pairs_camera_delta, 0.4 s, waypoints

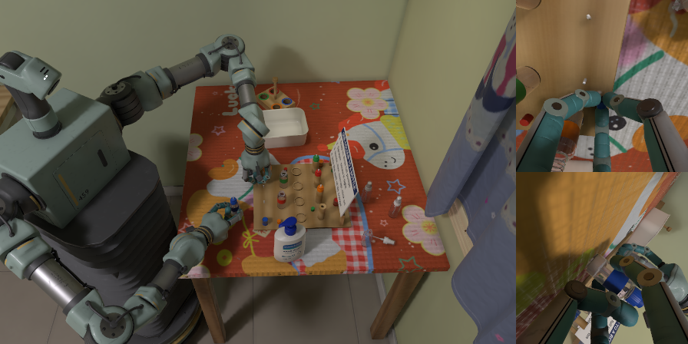R -77 124 1297, 48 -35 80, 16 -87 -47, 29, tips 0 28 102, 21 8 152, -16 4 150. L -5 24 1379, 3 63 77, -78 50 -37, 7, tips 0 10 146, 10 -5 146, -12 -7 147. Base. Camera 1102, -3 -64 -77

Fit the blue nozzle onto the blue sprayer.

R: position x=+0 y=+1 z=+1 rotation rx=-0.1 ry=-0.2 rz=+0.3 grip=-15 thumb thumb_x=+0 thumb_y=+0 thumb_z=+0 index index_x=-20 index_y=-7 index_z=-9 middle middle_x=+16 middle_y=-3 middle_z=-7 | L: position x=-15 y=-7 z=-49 rotation rx=-0.1 ry=+0.0 rz=+0.0 grip=-7 thumb thumb_x=+0 thumb_y=-8 thumb_z=-4 index index_x=-10 index_y=+6 index_z=-6 middle middle_x=+13 middle_y=+7 middle_z=-7 | base forward=+0 left=+0 turn_left=+0.0
